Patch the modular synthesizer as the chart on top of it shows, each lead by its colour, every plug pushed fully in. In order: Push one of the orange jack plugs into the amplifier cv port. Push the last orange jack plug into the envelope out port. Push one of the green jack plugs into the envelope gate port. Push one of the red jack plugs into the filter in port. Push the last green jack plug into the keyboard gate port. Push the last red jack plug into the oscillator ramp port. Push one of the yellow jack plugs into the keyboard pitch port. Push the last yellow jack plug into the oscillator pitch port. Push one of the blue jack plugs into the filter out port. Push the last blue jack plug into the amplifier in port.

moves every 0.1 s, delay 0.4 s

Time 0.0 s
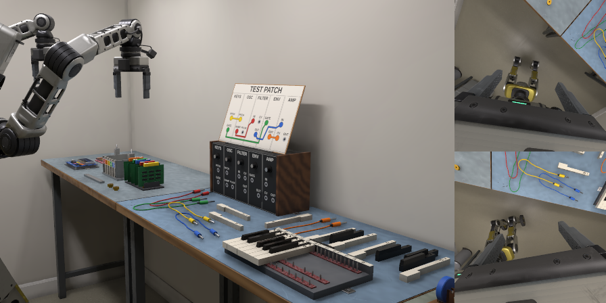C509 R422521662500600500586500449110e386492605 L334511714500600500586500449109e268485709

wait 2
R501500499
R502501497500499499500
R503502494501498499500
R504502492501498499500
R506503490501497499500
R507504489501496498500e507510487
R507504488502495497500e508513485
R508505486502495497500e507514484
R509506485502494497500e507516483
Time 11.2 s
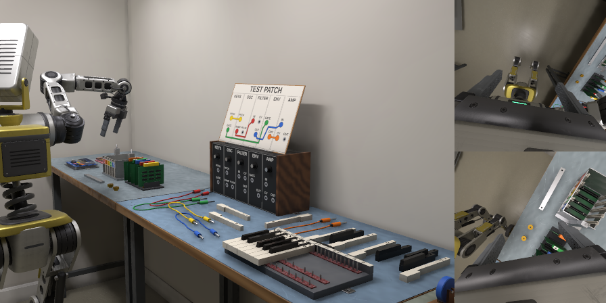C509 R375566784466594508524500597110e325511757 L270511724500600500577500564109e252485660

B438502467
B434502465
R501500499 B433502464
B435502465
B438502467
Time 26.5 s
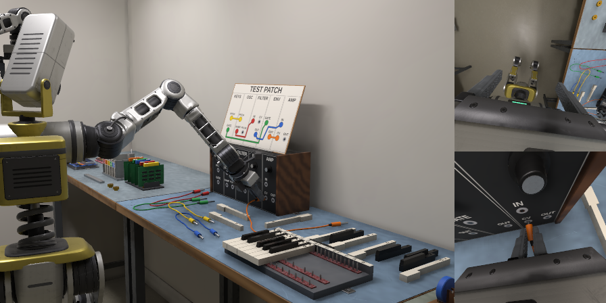C509 R529611685553576537556500417012e451519679 L330511671500600500592500540109e296485615

R509498510502500498500e504501498
R511498511e504501497
R511497511503499497500e504503498
R509497510
hold
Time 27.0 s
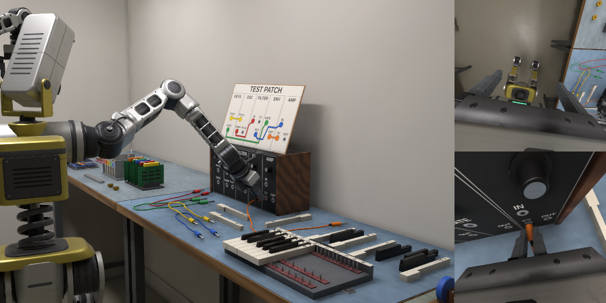C509 R531611686553577536555501417012e452519679 L330511671500600500592500540109e296485615

hold
R507498508502499498500
R504498505501500498500
R502499502501500499500
R500499500500500500500
R499500499
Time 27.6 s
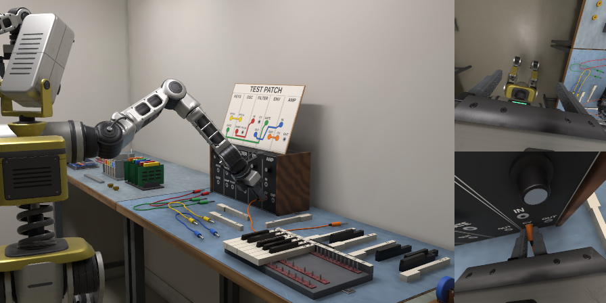C509 R531611686553577536556501417012e452519678 L330511671500600500592500540109e296485615

hold
hold
R499500499500500500515
hold
hold
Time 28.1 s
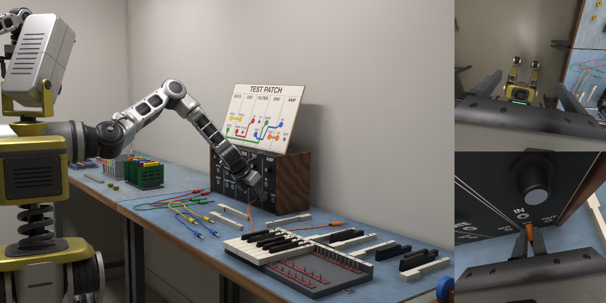C509 R531611686553577536556500417012e452518679 L331511672500600500592500540109e296485615

hold
R500499500
R499497499
R497494497
R496491491500501500500
R498488483
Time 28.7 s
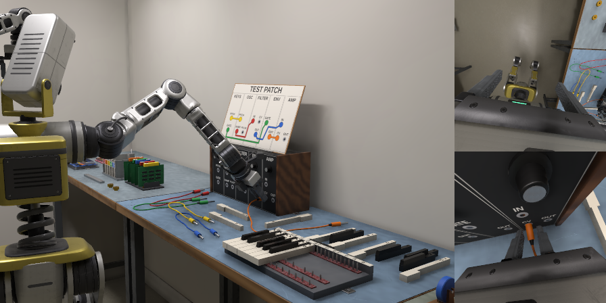C509 R530611686553577536556500417027e452518679 L330511671500600500592500540109e296485615

R503487474500502500500
R510487467500504500500
R520490462500505500500e515501488
R529493459499505500500
R538495462500506500500
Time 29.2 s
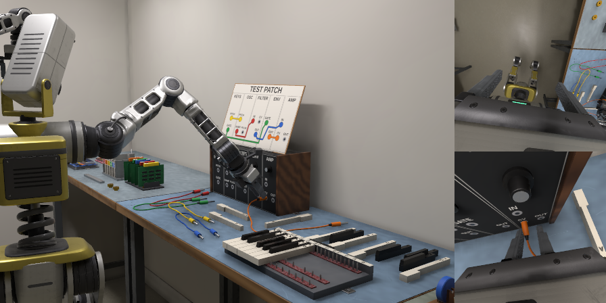C509 R530606679554577535554500416027e450516678 L330511671500600500592500540109e296485615

R545496466500506500500
R549498470500505499500
R552499474500505499500
R553500478500505499500
R553501480500505499500
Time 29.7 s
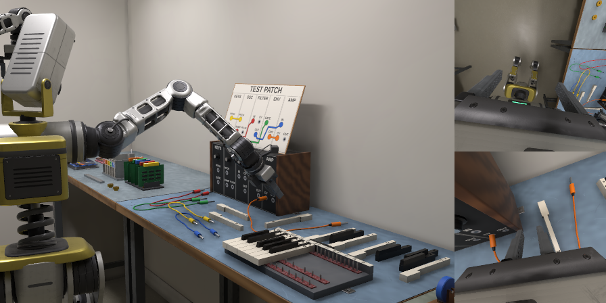C509 R550602657557577529545500411027e462522671 L330511671500600500592500540109e296485615

R549505483501505499500
R543509487501504498500
R534512492500504498500
R524513496500503499500
R514511499501502500500
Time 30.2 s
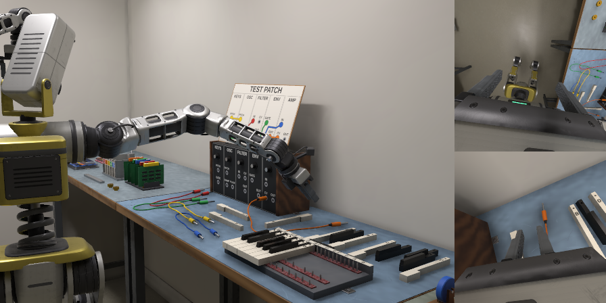C509 R577604647559577524537500407027e477543658 L330511671500600500592500540109e296485615

R507508499
R504503501500501499500
hold
R500499501
hold
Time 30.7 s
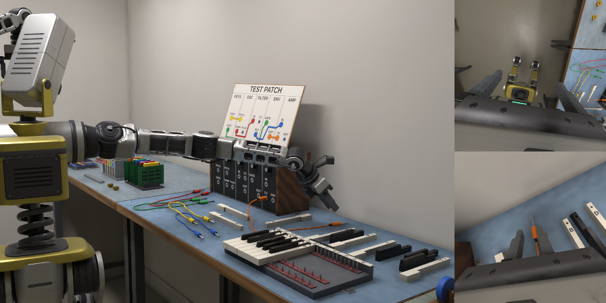C509 R586610645560577521533500406027e482558643 L330511671500600500592500540109e296485615

hold
R501505500
R502510499
R504517499
R504521498
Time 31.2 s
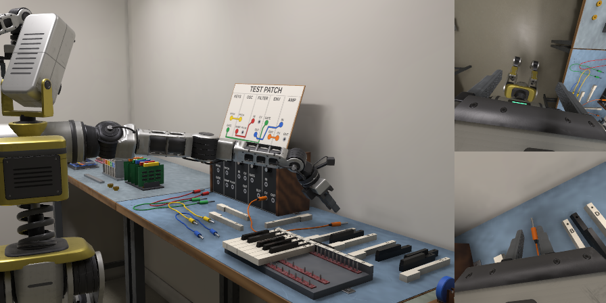C509 R586610645561576521533500406027e482558643 L330511671500600500592500540109e296485615

R501516498501500500500
R500507499
hold
hold
hold
